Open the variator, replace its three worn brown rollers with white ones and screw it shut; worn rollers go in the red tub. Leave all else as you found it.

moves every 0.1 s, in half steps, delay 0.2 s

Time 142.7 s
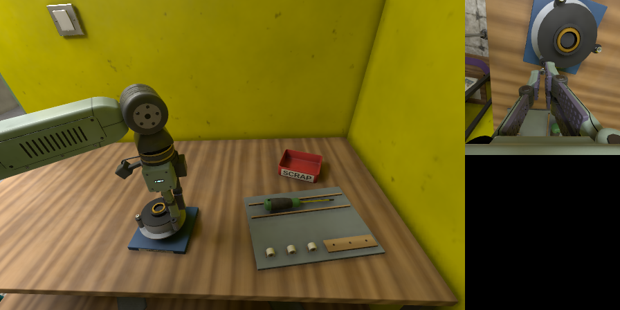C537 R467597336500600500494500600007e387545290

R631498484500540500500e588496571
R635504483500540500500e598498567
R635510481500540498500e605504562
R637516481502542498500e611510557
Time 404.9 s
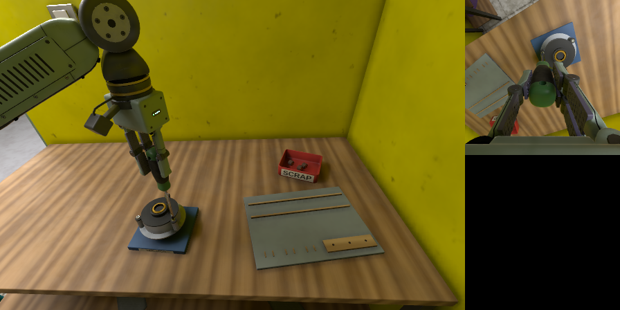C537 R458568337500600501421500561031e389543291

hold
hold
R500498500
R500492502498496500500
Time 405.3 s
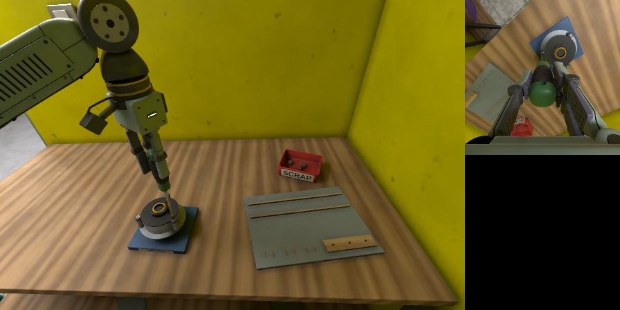C537 R458568337500600500423500564031e389543291

R500490500500456500500e504472485
R500494500500410500500e502454469
R498498500502388500500
R498500502502386500500e500476482
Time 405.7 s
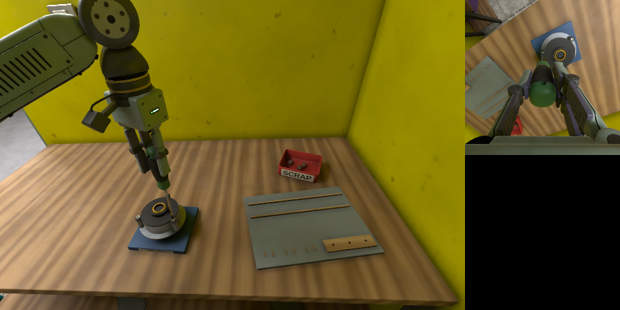C537 R458567337500600500403500525031e390538288

R498500500500382500500e498500498
R498500500500384498500e498504502
R498500500500384500500e500498498
R498498498500386500500e498502500
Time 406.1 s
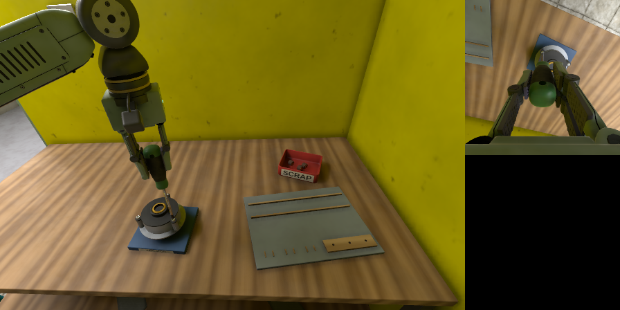C537 R458567337500600500413500451031e389535285

R500498498500384500500e498504500
R500500498500386500500e499498496
R500500498500384500500e498500498
R500500498500384500500e498504502
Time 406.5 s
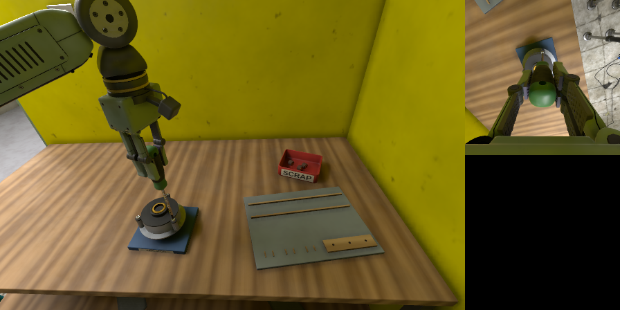C537 R457567337500600500480500402031e389535285

R500500498500386500500e500500500
R500500498500384500500e500498498
R500498498502382500500e498502500
R500500500500382500500e500500500
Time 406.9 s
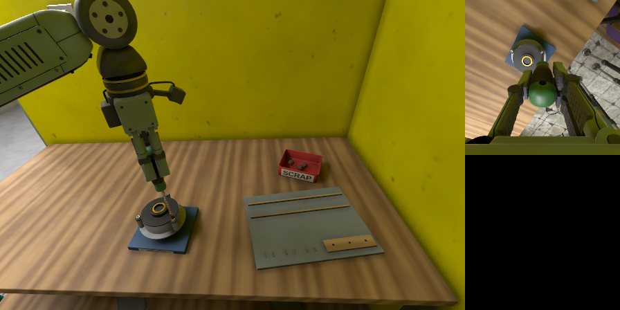C537 R457567336500600500571500429031e389535285

R502500500500386500500e502496498
R502500500500386500500e500502502
R502500498500384500500e500502502
R502500500500386500500e502496498
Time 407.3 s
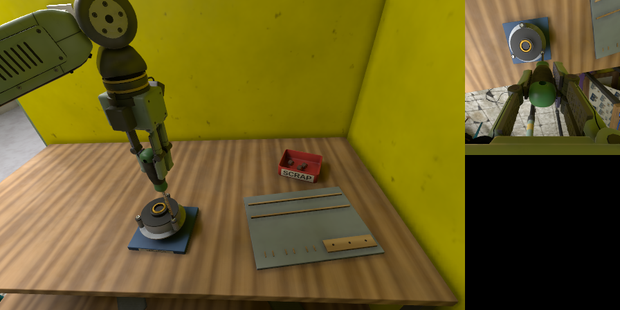C537 R458567336500600500600500507031e389535285

R502500500500384500500e502500502
R502502500500392500500e500502502
R500508500500432500500e497512506
R500512500500476500500e495520511
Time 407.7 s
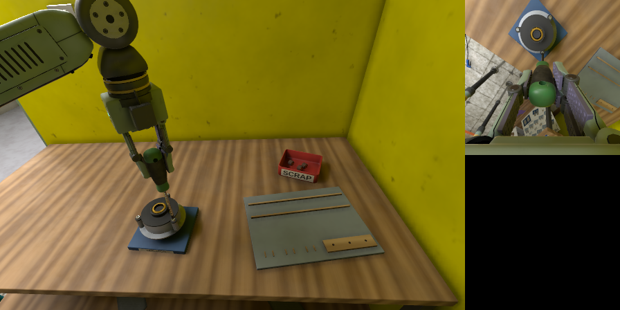C537 R458567336500600500569500573031e389535285

Re497514508
hold
hold
hold
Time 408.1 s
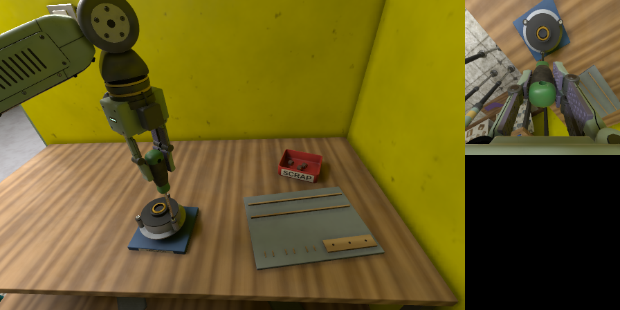C537 R458568336500600500560500580031e389537287

R500506500500528500500
R498506500500554500500
R498506502498564500500
R498506502498564500500e499518510
R500500500500478500500e499490492
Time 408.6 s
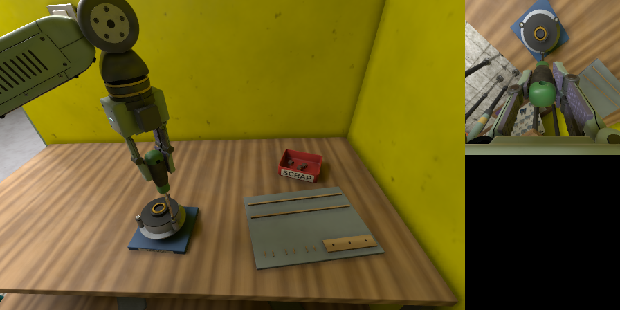C537 R458568336500600500581500559031e389541289

hold
hold
hold
hold
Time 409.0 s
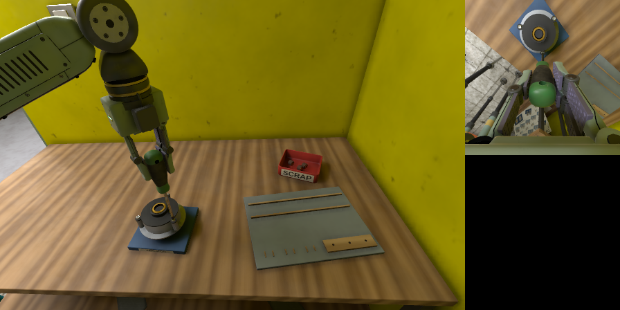C537 R458568336500600500575500566031e389540288

R504482499500498500500
R512466502500496498500
R542458508501488494500
R571474516502478488500
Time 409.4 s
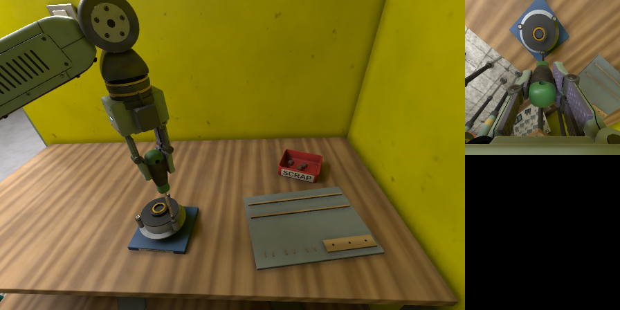C537 R459566337500600500574500567031e390538288

R601494530500468482500
R618498536497462478500
R628500535497460476500e565516560
R628510535497462476500e563532562
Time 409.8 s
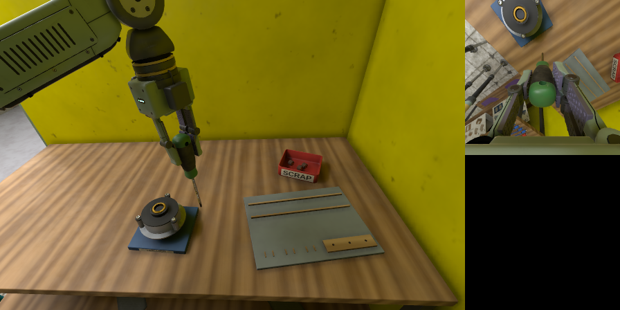C537 R482562343514599500554492584031e401533295

R630520539495462476500e566526553
R628524537495462476500e565532550
R630530535492460475500e566546552
R624538533491462475500e563542544
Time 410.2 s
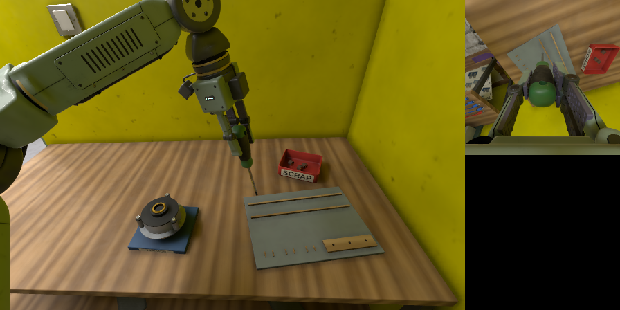C537 R507565350528596502530489595031e416539308

R622544534489464475500e559536534
R618548534489466477500e561536530
R601554530491472481500e552532523
R584558523492476483500e536524515
